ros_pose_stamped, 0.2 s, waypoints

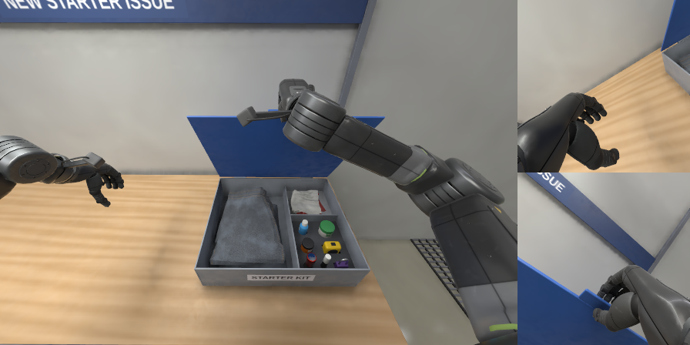R 542 -64 541, 73 0 -69, 69 0 73, 16, tips 15 30 125, 21 62 126, 4 62 126, -12 62 122, -27 64 109. L 449 445 326, 1 -1 -100, -99 -17 -1, 59, tips 15 -10 124, 21 -84 125, 4 -84 126, -12 -85 122, -28 -87 109. Base. Head 0 38. Camera 77 3 698, 79 0 -62, 0 -100 0
right_pose: {position: {x: 0.5421, y: -0.0638, z: 0.5410}, orientation: {x: 0.650, y: 0.649, z: 0.279, w: 0.281}}
right_gripper: {position: 0.0162}
right_thumb: {thumb_x: 0.0152, thumb_y: 0.0305, thumb_z: 0.1249}
right_index: {index_x: 0.0210, index_y: 0.0615, index_z: 0.1258}
right_middle: {middle_x: 0.0040, middle_y: 0.0618, middle_z: 0.1256}
right_ring: {ring_x: -0.0123, ring_y: 0.0622, ring_z: 0.1217}
right_little: {little_x: -0.0274, little_y: 0.0642, little_z: 0.1094}
left_pose: {position: {x: 0.4485, y: 0.4452, z: 0.3256}, orientation: {x: -0.765, y: 0.644, z: -0.004, w: 0.000}}
left_gripper: {position: 0.0594}
left_thumb: {thumb_x: 0.0149, thumb_y: -0.0098, thumb_z: 0.1242}
left_index: {index_x: 0.0214, index_y: -0.0840, index_z: 0.1253}
left_middle: {middle_x: 0.0041, middle_y: -0.0843, middle_z: 0.1255}
left_ring: {ring_x: -0.0124, ring_y: -0.0847, ring_z: 0.1216}
left_little: {little_x: -0.0277, little_y: -0.0870, little_z: 0.1094}
base: {forward: 0.0000, left: 0.0000, turn_left: 0.000}
head: {pan: 0.001, tilt: 0.665}

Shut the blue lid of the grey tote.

right_pose: {position: {x: 0.5342, y: -0.0635, z: 0.5368}, orientation: {x: 0.650, y: 0.648, z: 0.279, w: 0.282}}
right_gripper: {position: 0.0158}
right_thumb: {thumb_x: 0.0153, thumb_y: 0.0308, thumb_z: 0.1248}
right_index: {index_x: 0.0210, index_y: 0.0617, index_z: 0.1258}
right_middle: {middle_x: 0.0040, middle_y: 0.0617, middle_z: 0.1256}
right_little: {little_x: -0.0274, little_y: 0.0646, little_z: 0.1094}
left_pose: {position: {x: 0.4487, y: 0.4451, z: 0.3254}, orientation: {x: -0.765, y: 0.644, z: -0.004, w: 0.000}}
left_gripper: {position: 0.0596}
left_thumb: {thumb_x: 0.0149, thumb_y: -0.0096, thumb_z: 0.1241}
left_index: {index_x: 0.0214, index_y: -0.0842, index_z: 0.1253}
left_middle: {middle_x: 0.0041, middle_y: -0.0845, middle_z: 0.1256}
left_ring: {ring_x: -0.0124, ring_y: -0.0845, ring_z: 0.1216}
left_little: {little_x: -0.0279, little_y: -0.0867, little_z: 0.1093}
head: {pan: 0.003, tilt: 0.664}
